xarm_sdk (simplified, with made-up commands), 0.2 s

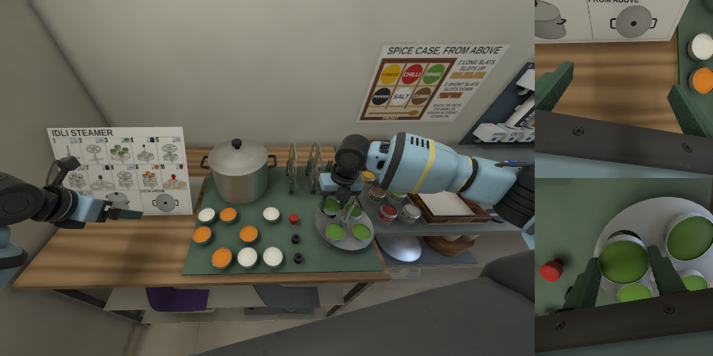R 483 -295 83, 0 1 -100, -19 -98 -1, 54. L 530 304 163, 46 -22 -86, -43 -90 0, 110. Base. Head -12 45. Camera 164 -17 573, 69 -15 -71, -21 -98 0
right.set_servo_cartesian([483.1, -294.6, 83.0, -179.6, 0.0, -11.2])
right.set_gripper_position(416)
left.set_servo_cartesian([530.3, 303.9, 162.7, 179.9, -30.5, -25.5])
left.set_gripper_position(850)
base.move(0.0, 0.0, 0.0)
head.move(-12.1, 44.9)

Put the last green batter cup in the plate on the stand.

right.set_servo_cartesian([483.1, -294.6, 75.0, -179.6, 0.0, -11.2])
right.set_gripper_position(339)
base.move(-0.2, 0.1, 0.0)
